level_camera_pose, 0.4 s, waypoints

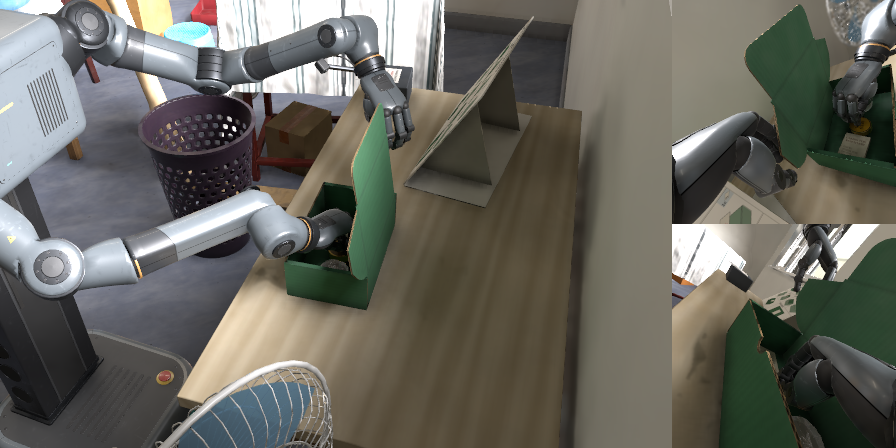R -4 894 990, 27 93 23, 69 -36 63, 0, tips 16 48 120, 24 53 125, 6 51 123, -13 51 121. L 85 756 1157, 7 99 -11, -53 13 84, 20, tips 17 -29 124, 25 -65 124, 6 -65 124, -14 -65 121. Base. Camera 926, -1 64 76, 100 2 0
R499723497527593523569464563000t500500500i500500500m500500500r500500500 L521689539507599489447513584020t500500500i500500500m500500500r500500500 B500500500

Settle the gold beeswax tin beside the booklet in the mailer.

R499727497526594523569466563000t504518491i499484492m500491496r499500500 L510685531509599491428513568020t500500499i500501501r500500501
